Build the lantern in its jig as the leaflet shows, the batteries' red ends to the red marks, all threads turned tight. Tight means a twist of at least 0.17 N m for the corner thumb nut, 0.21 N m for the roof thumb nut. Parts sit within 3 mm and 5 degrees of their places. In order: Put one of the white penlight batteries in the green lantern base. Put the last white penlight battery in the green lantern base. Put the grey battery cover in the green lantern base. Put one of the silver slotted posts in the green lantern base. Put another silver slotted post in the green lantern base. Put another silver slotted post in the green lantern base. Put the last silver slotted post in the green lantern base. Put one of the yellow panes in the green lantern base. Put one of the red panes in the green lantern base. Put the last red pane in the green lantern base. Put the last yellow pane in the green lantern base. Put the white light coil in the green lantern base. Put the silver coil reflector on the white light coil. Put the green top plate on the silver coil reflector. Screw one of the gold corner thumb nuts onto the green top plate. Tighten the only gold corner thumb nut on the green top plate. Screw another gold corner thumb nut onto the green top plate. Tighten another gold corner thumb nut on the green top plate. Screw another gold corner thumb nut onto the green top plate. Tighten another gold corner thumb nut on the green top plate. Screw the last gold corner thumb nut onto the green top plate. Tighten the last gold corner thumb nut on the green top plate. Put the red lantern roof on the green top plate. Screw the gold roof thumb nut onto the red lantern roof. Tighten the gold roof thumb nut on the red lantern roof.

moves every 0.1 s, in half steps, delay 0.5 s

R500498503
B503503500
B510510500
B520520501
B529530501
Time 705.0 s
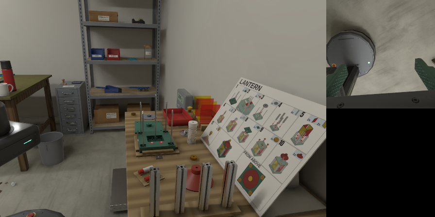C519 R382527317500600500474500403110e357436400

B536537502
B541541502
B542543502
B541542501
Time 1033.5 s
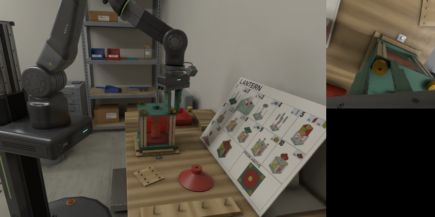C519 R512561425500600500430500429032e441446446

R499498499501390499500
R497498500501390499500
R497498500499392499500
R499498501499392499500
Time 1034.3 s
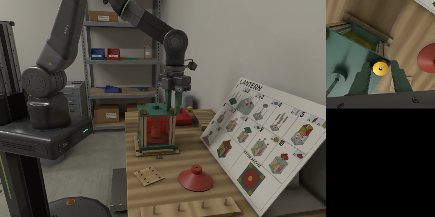C519 R512561425500600501577501437032e441446446

R499498499499398499500
R499498499499434499500
R497498500500480500500
R497498500500538500500
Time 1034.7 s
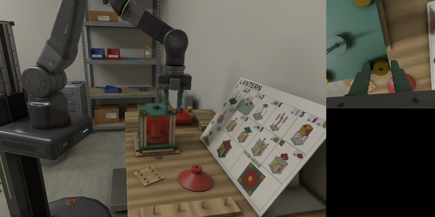C519 R512561425500600500597500525032e441446446

R497498500500586500500
R497498500500606500500
R497500500500610500500
R497500500500610500500
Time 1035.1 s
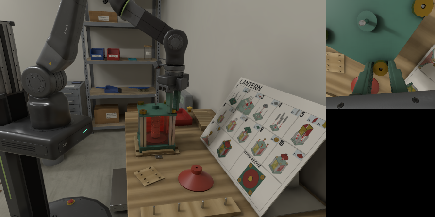C519 R512561425500600500566500575024e441446446

R497500500500610500500
R497500500500610500500
R497500500500610500500
R497500500500610500500
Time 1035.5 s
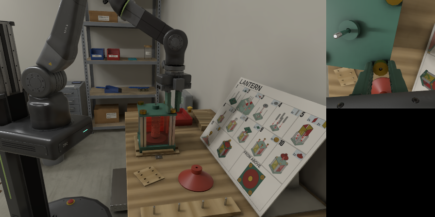C519 R512561425500600500595500531024e441446446

R497500500501610501500
R497500500501610501500
R497498500500610500500
R497498500500610500500
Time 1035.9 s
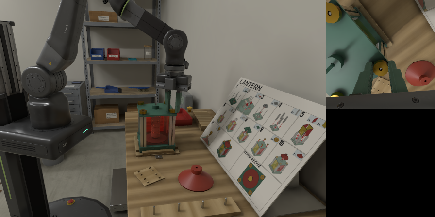C519 R512561425500600500581500442024e441446446

R497500500500610500500
R497498500500608500500
R497498500500608500500
R497498500500610500500
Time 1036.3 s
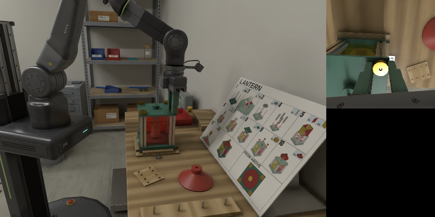C519 R512561425500600500511500401024e441446446

R497498500500610500500
R497498500500610500500
R497498500500610500500
R497498500500610500500
